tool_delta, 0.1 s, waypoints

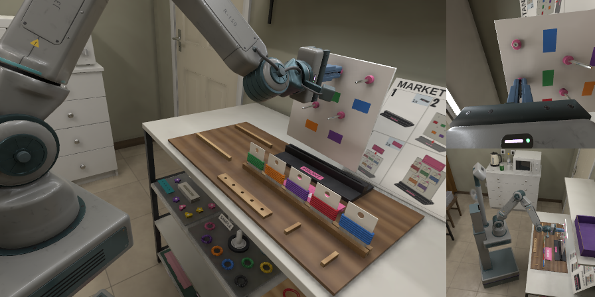R 272 114 635, 82 0 57, -3 100 4, 4. Base. Camera 409, 2 47 88, 100 -5 0

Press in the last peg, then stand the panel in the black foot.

R525507501500500500496 B500500500
